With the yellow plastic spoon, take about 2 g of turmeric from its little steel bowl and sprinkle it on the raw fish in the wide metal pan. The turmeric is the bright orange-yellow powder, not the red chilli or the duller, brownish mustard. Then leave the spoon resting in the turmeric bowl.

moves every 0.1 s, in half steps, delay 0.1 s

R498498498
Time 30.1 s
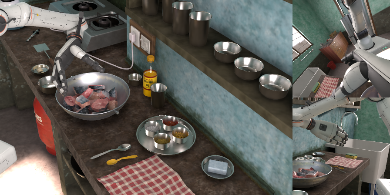C536 R446702562561539431422511438137t521485675i530648677m506649678r482650673l460647646e373640553

Ri499500500m500498500
Ri497500500m500473498r500485502l500497502
Ri494500500m501437479r501441491l502469509
Ri493500499m502423446r502416458l509424494
Rm503444439r503429424l510414454
Rm502477456r501467434l505445433
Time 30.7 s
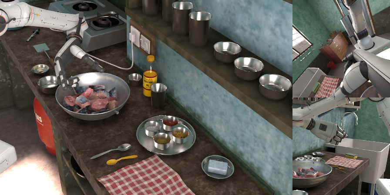C536 R446702562561539431422511438104t521484675i523646677m507573640r484573647l466589650e373640553

Rm501495483r501494465l502484452
Rm500498491l500501479
Ri499501500m500500494r501501497l501502493
R501498496502498502500t500506501i499496500l501501495
R503498496501496506500t500511501i500490500
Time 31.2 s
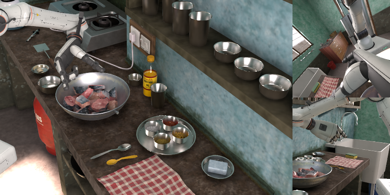C536 R446702562561539431423510438097t521484675i521644678m509562607r486557594l469555586e373640553

R506496493501494515500t500513501i500488500
R510494490503490523500t500513500i500489500
R515492487506482532500t500512500i500488500
R517492485506478540500t500512500i500488500
R517494485506474548500t500513500i500489500
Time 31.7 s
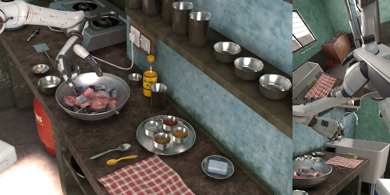C536 R449702560558554439429496430068t522505676i521624678m509562606r486557594l470555585e372638550

R520494484510468553500t500512500i500488495
R518496483510466553500t500510499i500488488
R513496484508466551500t500509495i501488482
R511498486508464551500t500510487i502489484
R511500488510462551500t501509483i502490490
